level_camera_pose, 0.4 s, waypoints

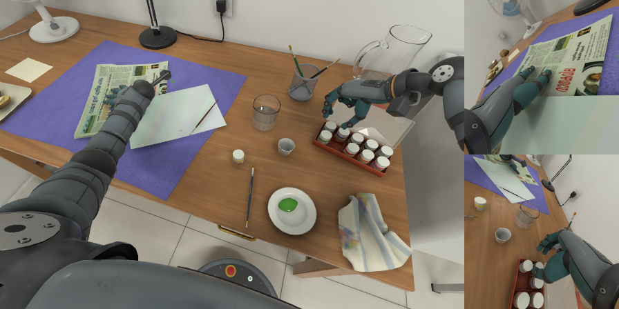R 274 416 368, -6 100 2, -63 -6 78, 37, tips 15 21 124, 24 72 125, 6 72 125, -10 40 66, -21 39 59. L -339 562 538, -13 98 13, 79 18 -58, 48, tips 69 -88 86, 34 -146 93, 5 -157 97, -23 -147 95, -49 -124 82. Camera 1280, 0 85 53, 100 0 0
R568604342494600502437494578037t500500500i500500500m500500500r500500500l500500500 L415640384487598513579518442048t500500500i500500500m500500500r500500500l500500500

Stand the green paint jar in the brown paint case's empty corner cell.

Rr500500499 L412641382492599514563516424049t500501501m500501501r500498494
